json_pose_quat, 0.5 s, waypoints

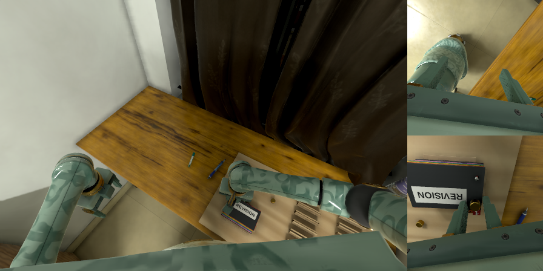R 311 -139 830, 0 0 -100, 35 94 0, 27. L 312 288 932, 0 1 -100, 95 -31 -1, 91. Base. Camera 96 -6 1540, 60 -5 -80, -9 -100 0
{"right": {"position": [0.311, -0.139, 0.830], "rotation": [0.001, 0.177, 0.984, 0.000], "gripper": 0.027}, "left": {"position": [0.312, 0.288, 0.932], "rotation": [0.003, -0.809, -0.588, 0.000], "gripper": 0.091}, "base": [0.000, 0.000, 0.000]}

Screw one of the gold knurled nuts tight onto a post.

{"right": {"position": [0.311, -0.140, 0.830], "rotation": [0.000, -0.333, 0.943, 0.001]}, "left": {"position": [0.313, 0.288, 0.931]}}
